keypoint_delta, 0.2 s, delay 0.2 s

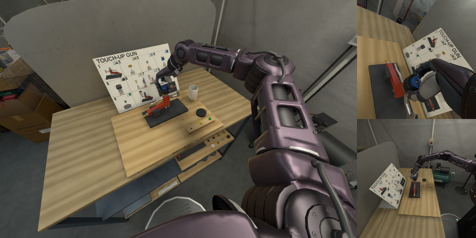R -67 347 477, 1 100 0, -92 1 38, 35, tips 12 15 104, 20 63 105, 5 63 105, -8 34 54, -18 33 49. Base. Camera 1380, 0 77 64, 100 0 0

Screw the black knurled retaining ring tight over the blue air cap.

R500500500460500484535499516t502513498i499492499m500492499r500500496l501501497 B500500500
